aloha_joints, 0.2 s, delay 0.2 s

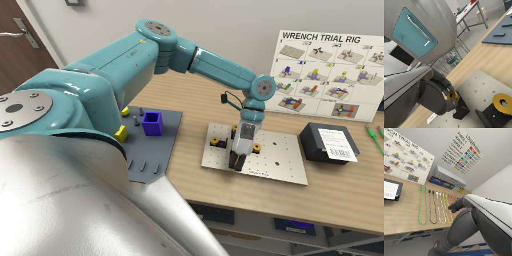R joints 145 50 -124 100 94 -65 46, 537 -279 344, 0 1 -100, 100 0 0, 96, tips 15 -12 123, 21 106 124, 4 106 125. L joints 90 41 -106 91 126 -77 -107, 383 181 44, -3 -4 -100, 82 57 -5, 19, tips 15 -30 124, 24 -64 125, 7 -63 125. Torso joints 346. Base. Head 50 50. Camera 105 59 518, 42 49 -76, 76 -65 0
[1.565, 0.724, -1.856, 1.587, 2.199, -1.339, -1.863, 0.20, 0.015, -0.030, 0.124, 0.024, -0.064, 0.125, 0.007, -0.063, 0.125, 2.523, 0.878, -2.158, 1.738, 1.638, -1.127, 0.812, 1.00, 0.015, -0.012, 0.123, 0.021, 0.106, 0.124, 0.004, 0.106, 0.125, 0.346, 0.000, 0.000, 0.000, 0.868, 0.867]

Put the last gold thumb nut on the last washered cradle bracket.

[1.611, 0.432, -1.938, 1.499, 2.009, -1.707, -2.461, 0.04, 0.017, -0.054, 0.115, 0.022, -0.052, 0.121, 0.006, -0.054, 0.121, 2.522, 0.878, -2.157, 1.737, 1.639, -1.126, 0.811, 1.00, 0.015, -0.012, 0.123, 0.021, 0.106, 0.124, 0.004, 0.106, 0.125, 0.346, 0.000, 0.000, 0.000, 0.866, 0.866]
